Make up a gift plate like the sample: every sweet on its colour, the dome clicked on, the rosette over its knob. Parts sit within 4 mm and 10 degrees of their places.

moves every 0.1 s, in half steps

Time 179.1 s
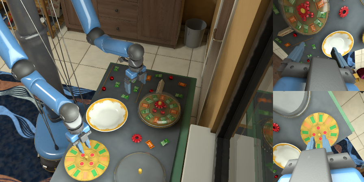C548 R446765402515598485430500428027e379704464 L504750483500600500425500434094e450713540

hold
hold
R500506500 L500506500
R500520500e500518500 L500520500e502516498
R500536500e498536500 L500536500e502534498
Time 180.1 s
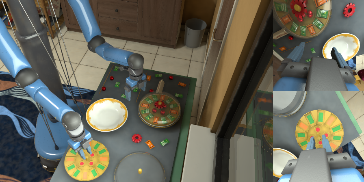C548 R446779402515598485430500428027e379717464 L504764483500600500425500434094e450726540

R500506500
hold
hold
hold
R500524502
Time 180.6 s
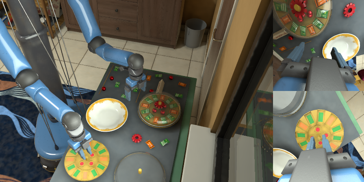C548 R446780402515598485430500428027e378718464 L504764483500600500425500434094e450727540

R498544502500498500500
R498544502
R500534500500500500496
R500522500
R500512500
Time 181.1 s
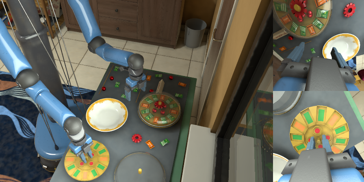C548 R446789402515598486431500428027e379717464 L504765483500600500425500434094e450727540

hold
hold
R500502500500500500496
hold
R500502500500500500496
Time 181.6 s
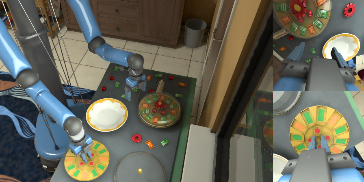C548 R446789402515598486431500428019e379717464 L504765483500600500425500434094e450727540

hold
R500502500500500500496
hold
R500498500
R500478500
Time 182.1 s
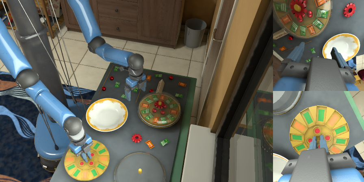C548 R446789402515598486431500428014e379717464 L504765483500600500425500434094e450727540

R502458506500496500497
R511456540500478502497
R522462577502460504497
R527474595502452504497
R527484597502448504497
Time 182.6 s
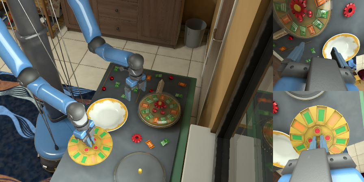C548 R450778419516598491455499411013e377721471 L504765483500600500425500434094e450727540

R527492595502448504497
R529496595502450502497
R527498597502450500497
R527498595502448500497
R527500595502448498497
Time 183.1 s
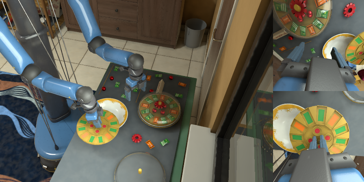C548 R458776445517599500503500400013e377725480 L504765483500600500425500434094e450727540

R529502595502450496497
R527508595502450496497
R525512593502452496497
R522516575502460496497
R516516556502470498497
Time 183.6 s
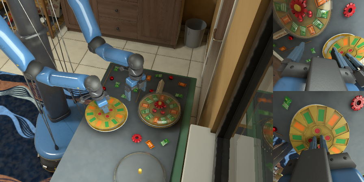C548 R464779468518598509545500410013e378726488 L504765483500600500425500434094e450727540

R509512530500484498497
R502506510500494498497
R500502500500500500497
R500500498500502500506
hold
hold
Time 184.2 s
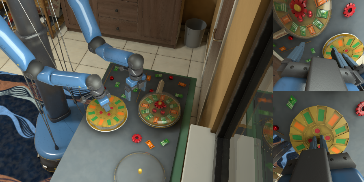C548 R465779471518598510548500412013e378726489 L504765483500600500425500434094e450727540

hold
R500514500
R498526500
R498528500
R500524500
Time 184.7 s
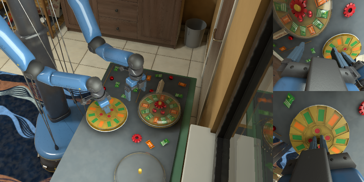C548 R465784471518598510548500412013e378726489 L504765483500600500425500434094e450727540

R500520500
R500516500
R500510500
R500508500500498500510
hold
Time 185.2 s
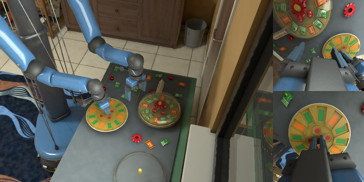C548 R465787471518598510549500413013e378726489 L504765483500600500425500434094e450727540

R500502500500500500500
hold
hold
hold
R500472500 L517494524500494500460
R492440496500504500500 L534490551500488500460
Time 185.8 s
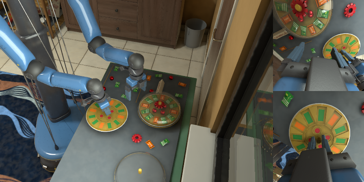C548 R465784471518598510549500413023e378726489 L505764485500600500426500433094e450727540

R455436471502528506500 L550508573500482500460
R414448445506554514500 L559532586500478500500
R398464435506564516500 L561548588500478500460
R398480435504564514500 L557560584500478500460
R400494437502564514500 L552574576502480500471
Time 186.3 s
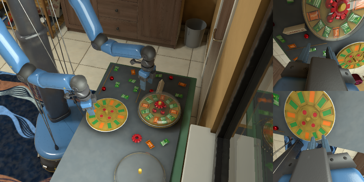C548 R445771457513599506506506400023e366730487 L520772507499600499440499420048e453729549

R402500437502564514500 L546584567502482498500
R402504437502564514500 L535584547500488498500
R402506437500564512500 L521574529500492498500
R402508437498564512500 L508544514
R404512439498562512500
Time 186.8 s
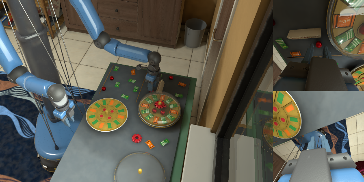C548 R419771440505600502448504415023e355733487 L528791519500600500449500414034e456728553

R416518446498552508500
R435524460496540506500
R465516479498522504500
R488508494500508504500
hold
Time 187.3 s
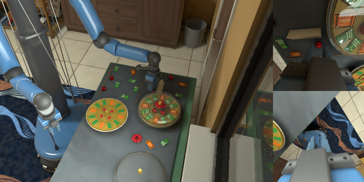C548 R404774431500600500424501435023e351734488 L528791519500600500449500414034e455729553

R502502500
L500504500
L500520500
L500534500
L500534500
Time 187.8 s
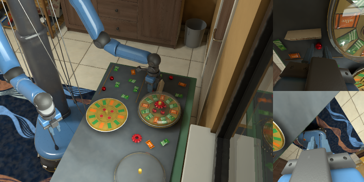C548 R405774431500600500424500435023e351734488 L528794519500600500449500414034e456728552

L500526498500500500497
L500516498500500500496
L500508500
hold
L498504500
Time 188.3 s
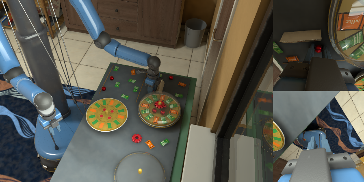C548 R405774431500600500424500434023e351734488 L528798519500600500449500414030e456728552

L500504500500500502497
hold
L500502500500500500497
hold
L500502500
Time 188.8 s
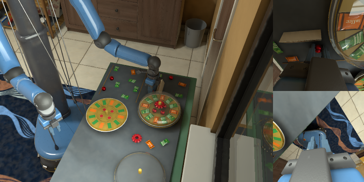C548 R405774431500600500424500434023e351734488 L528799519500600500449500414025e456728552

hold
L498498500
L490478492500506500500
L475458481500514500500
L447458460500528500500
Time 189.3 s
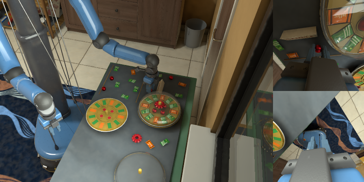C548 R405774431500600500424500434023e351734488 L526793517500600500445500417025e454729552

R498502500 L418472442500542500500
L406478433500550500500
L404478431500550500500
L406476429500550500500
L406476431500550502500
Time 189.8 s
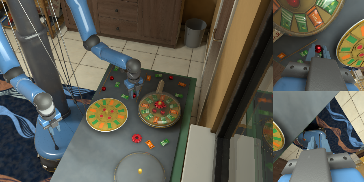C548 R405774431500600500424500434023e351734488 L499785497501600500412501453025e441733552

L406476431500550502500
L406476431498552502500
L406478431498552502500
L404480429500550502500
L404488427500550500500
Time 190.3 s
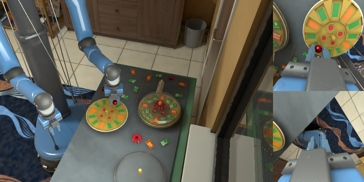C548 R405774431500600500424500434023e351734488 L473778478500600500400500499025e435733548

L408498431500550500500
L422516442500542502500
L441528456498532502500
L467522475498518502500
hold
